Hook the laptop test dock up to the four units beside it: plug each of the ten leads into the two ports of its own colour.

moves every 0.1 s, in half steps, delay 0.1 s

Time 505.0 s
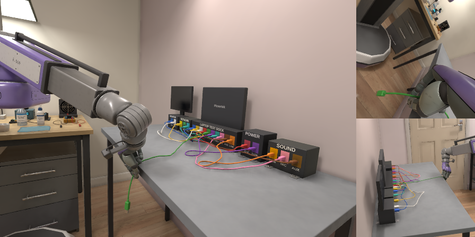C508 R466567392528594521439500579000t515539623i517556621m506537587r491531579l481533571e451510373

Ri500499500
Ri500497499
Ri501496499
hold
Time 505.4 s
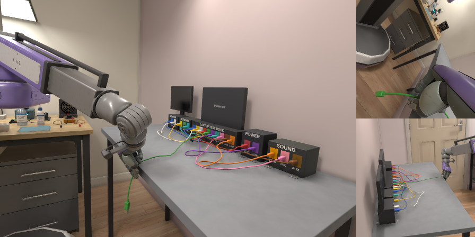C508 R466566392527594521439500579000t515539623i517555621m506537587r491531579l481533571e451510372

hold
Ri500496499
Ri500496499
Rt500506498m500499499r500500499l501500500
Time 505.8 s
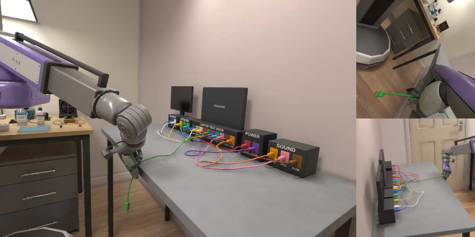C508 R466566392527594521439500579000t515538623i518553620m506537587r491531579l481533571e451510372

Rt501513495i502491497m500498496r500499497l501499498
Rt502518492i503486494r500499496l502499496
Rt502518492m500498496r500499496
Ri502486494m500498496r500499496l502499496
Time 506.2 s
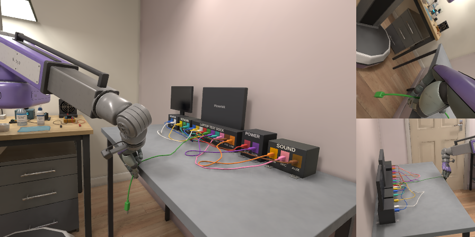C508 R466566392527594521439500579000t515540622i518551620m506536586r491531577l482532569e451510372

Rm500498496r500499496l501499496
Rt501517493m500498496r500499496l501499496
Rm500498496r500499496l501499496
Ri498487494m501499496r500499496l501500496
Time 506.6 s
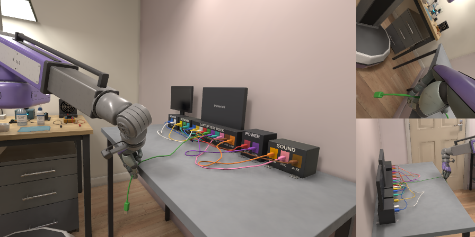C508 R466566392527594521439500579000t517540622i522551620m506535582r492529573l483531563e451510372

Rm501499496r500499496
Rm501499496r500499496l500500498
Rm500499496r500499496l500500498
Rm500499496r500500496
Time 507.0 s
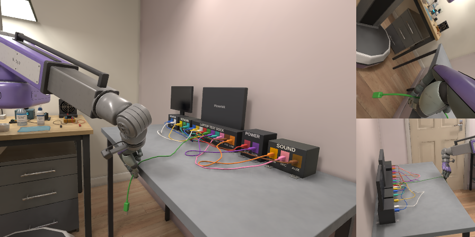C508 R466566392527594521439500579000t515540622i518551620m507534579r492528569l484530559e451510372

Rm500499496l500501498
Rm500499496
Rm500499496r500501497
R499496502m500499496
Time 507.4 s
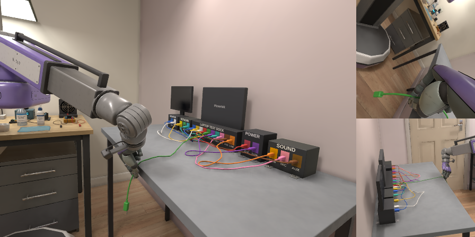C508 R466567392527594521439500579000t515540622i517551620m507534576r492528565l483531556e451510372

R497486501499500502500m501499496
R496472502m501499496
R496456502498504503500
R492444505498506503500
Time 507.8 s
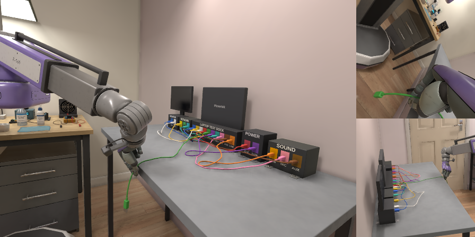C508 R466564392527594521439500579000t515541622i517551620m507533571r492529564l483531556e451508373

R491438506499506502500
R492438509499508502500
R494438510500510500500
R493440512501510498500
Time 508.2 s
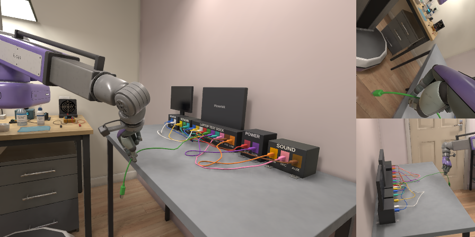C508 R464552393526595519442500582000t515541622i517551620m507532571r492529564l483531556e449497374

R492440514501510498500
R492438516501510498500
R493440519500512500500
R493440519500512504500
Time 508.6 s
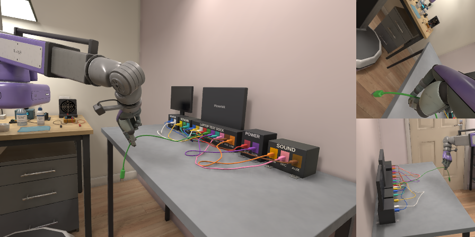C508 R463540396528595517448500586000t515541622i517551620m507532570r492529564l483531556e444487377

R493440522497514508500
R493440522496514510500
R494442525494516513500
R496444526493518515500
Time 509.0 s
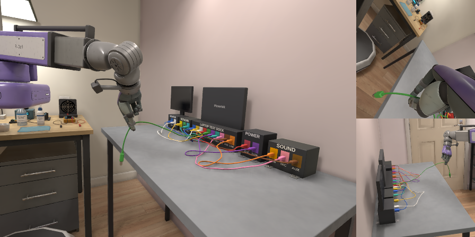C508 R462528400525596512457500590000t515541622i517551620m507532570r492529564l483531556e442476381

R500450531496522514500
R505458534497526512500
R509474534498530511500
R513486532498532511500
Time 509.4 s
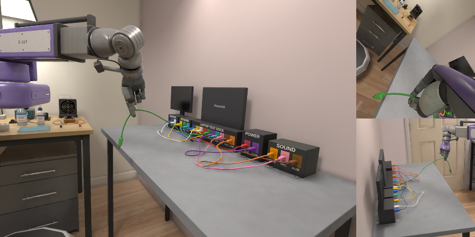C508 R462518406517598505471500596000t515541622i517551620m507532570r492529564l483531556e442468387

R516494531499532509500
R517498529499534506500
R517498529500534504500
R517498529501532506500
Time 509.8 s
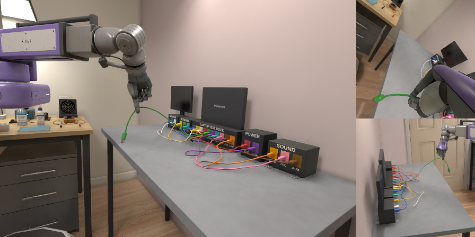C508 R465516412511599501494500600000t515541622i517551620m507532570r492529564l483531556e441466393

R517498529501532506500
R517498529501532506500
R516498531501532506500
R517498529501534506500
